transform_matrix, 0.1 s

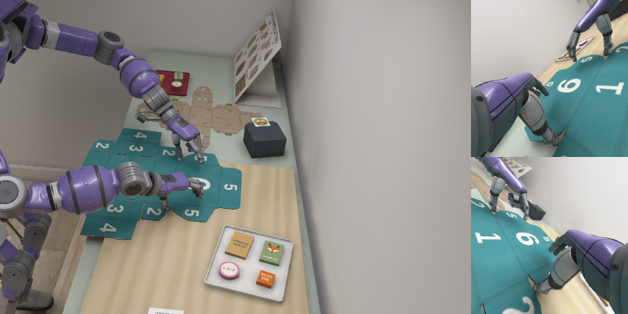R 636 -179 48, 29 20 -94, 77 54 35, 76, tips 21 3 125, 21 94 125, 4 94 125, -12 95 122. L 642 31 46, 28 -18 -94, -77 55 -34, 60, tips 4 6 122, 15 -94 125, 6 -43 74, -10 -40 66. Base. Camera 713 -1324 1038, 4 81 -58, 99 2 10
right matrix: -0.571 0.770 0.286 0.636 0.821 0.536 0.196 -0.179 -0.002 0.347 -0.938 0.048; gripper: 0.076; thumb: 0.021 0.003 0.125; index: 0.021 0.094 0.125; middle: 0.004 0.094 0.125; ring: -0.012 0.095 0.122
left matrix: -0.578 -0.766 0.283 0.642 -0.816 0.548 -0.185 0.031 -0.013 -0.337 -0.941 0.046; gripper: 0.060; thumb: 0.004 0.006 0.122; index: 0.015 -0.094 0.125; middle: 0.006 -0.043 0.074; ring: -0.010 -0.040 0.066
base: 0.000 0.000 0.000

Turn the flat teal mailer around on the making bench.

right matrix: -0.571 0.770 0.284 0.675 0.821 0.537 0.196 -0.189 -0.001 0.345 -0.939 0.045; gripper: 0.084; thumb: 0.018 -0.005 0.124
left matrix: -0.576 -0.768 0.279 0.680 -0.817 0.541 -0.197 0.016 0.000 -0.341 -0.940 0.045; gripper: 0.054; thumb: 0.024 0.000 0.124; index: 0.015 -0.095 0.125; middle: 0.006 -0.043 0.075; ring: -0.011 -0.040 0.066
